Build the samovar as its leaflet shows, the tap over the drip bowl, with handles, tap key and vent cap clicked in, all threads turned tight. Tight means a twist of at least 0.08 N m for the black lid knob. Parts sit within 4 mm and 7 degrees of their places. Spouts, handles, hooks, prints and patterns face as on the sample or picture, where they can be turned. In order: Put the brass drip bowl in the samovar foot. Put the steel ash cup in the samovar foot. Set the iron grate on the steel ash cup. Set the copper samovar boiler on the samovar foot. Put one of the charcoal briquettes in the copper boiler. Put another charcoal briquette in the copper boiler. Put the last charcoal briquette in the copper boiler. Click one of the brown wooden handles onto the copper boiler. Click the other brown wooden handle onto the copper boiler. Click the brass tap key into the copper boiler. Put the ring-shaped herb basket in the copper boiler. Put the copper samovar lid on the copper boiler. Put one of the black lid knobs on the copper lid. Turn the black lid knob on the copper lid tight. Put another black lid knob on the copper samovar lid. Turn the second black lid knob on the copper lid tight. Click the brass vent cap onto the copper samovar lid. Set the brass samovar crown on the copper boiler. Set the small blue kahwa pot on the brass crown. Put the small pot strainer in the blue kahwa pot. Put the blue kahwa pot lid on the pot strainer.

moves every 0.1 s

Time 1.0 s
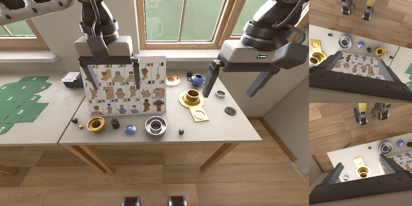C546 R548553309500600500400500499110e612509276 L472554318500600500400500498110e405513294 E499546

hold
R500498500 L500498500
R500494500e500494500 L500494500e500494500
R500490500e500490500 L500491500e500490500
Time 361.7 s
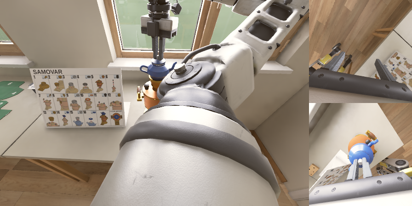C545 R503549359501600502584500446013e567506330 L380558258500600500466500594090e408512192 E428545

hold
hold
R500500500500500500511
hold
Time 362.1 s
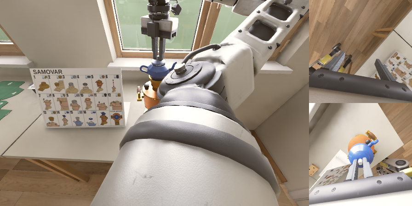C545 R503549359501600502584500446024e567506330 L380558258500600500466500594090e408512192 E428545

hold
hold
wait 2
R500496499500500500503
R498492497500500500519
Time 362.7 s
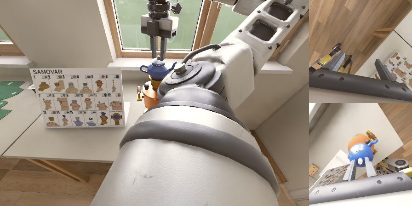C545 R502548359500600502584500446041e567506330 L380558258500600500466500594090e408512192 E428545

R495486491
R490483483500500500530e495490500
R484486473
R479490466500500500508
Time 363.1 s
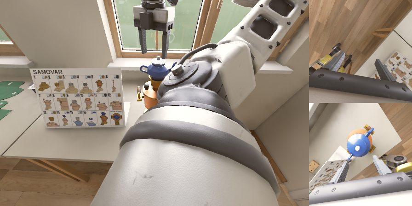C544 R497542350501600502584501446080e565503330 L380558258500600500466500594090e408512192 E428545

R478493464
R480495467499500500500
R483497472
R487497478
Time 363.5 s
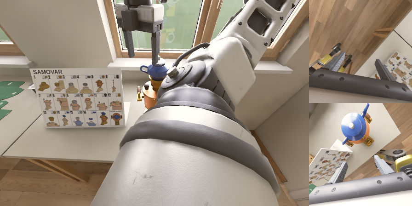C545 R489540337501600502584500446080e560499333 L380558258500600500466500594090e408512192 E428545

R491498485
R495499491
R497500496
R499500499
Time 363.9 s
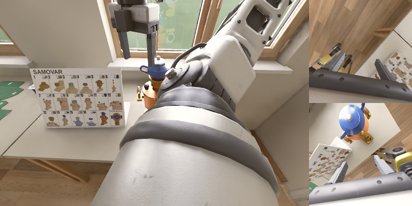C545 R487539334501600502584500446080e558497334 L380558258500600500466500594090e408512192 E428545

hold
hold
hold
hold
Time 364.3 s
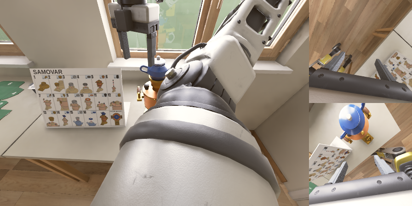C545 R487539334501600501584500446080e558497334 L380558258500600500466500594090e408512192 E428545

hold
hold
hold
hold
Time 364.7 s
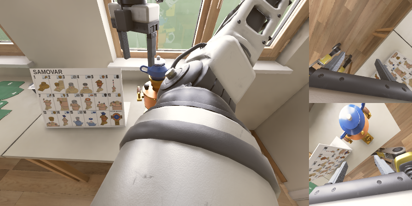C545 R487539334501600501584500446080e558497334 L380558258500600500466500594090e408512192 E428545

done
